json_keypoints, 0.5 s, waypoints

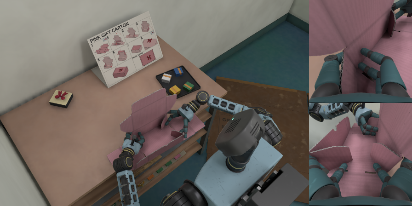R 446 -79 834, 0 93 -38, 100 -1 0, 112, tips 18 -96 111, 19 95 113, -19 40 133, -19 -42 134. L 519 90 827, 55 -74 -40, -83 -52 -18, 4, tips 19 7 127, 19 -13 129, -19 -14 130, -19 2 124. Base. Camera -102 502 2072, 46 -39 -79, -63 -78 2
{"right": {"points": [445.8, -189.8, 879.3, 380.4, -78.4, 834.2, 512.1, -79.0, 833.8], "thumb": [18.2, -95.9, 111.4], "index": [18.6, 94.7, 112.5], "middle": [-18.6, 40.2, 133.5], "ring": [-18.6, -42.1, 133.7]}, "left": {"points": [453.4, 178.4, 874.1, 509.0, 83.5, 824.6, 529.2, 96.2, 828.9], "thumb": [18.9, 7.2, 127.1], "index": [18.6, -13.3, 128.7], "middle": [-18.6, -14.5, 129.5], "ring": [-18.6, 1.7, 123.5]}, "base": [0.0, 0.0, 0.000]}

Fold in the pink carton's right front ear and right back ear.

{"right": {"points": [453.3, -189.3, 879.9, 386.1, -78.9, 834.8, 517.7, -77.4, 834.4], "thumb": [18.3, -94.3, 112.8], "index": [18.6, 94.5, 112.8], "middle": [-18.6, 42.6, 133.5], "ring": [-18.6, -42.7, 133.5]}, "left": {"points": [450.6, 174.4, 865.5, 510.4, 82.6, 815.7, 526.8, 93.6, 819.1], "thumb": [18.9, 6.5, 127.4], "index": [18.6, -4.2, 125.3], "middle": [-18.6, -4.2, 125.7], "ring": [-18.6, 3.9, 125.5]}, "base": [-0.1, -0.1, 0.000]}
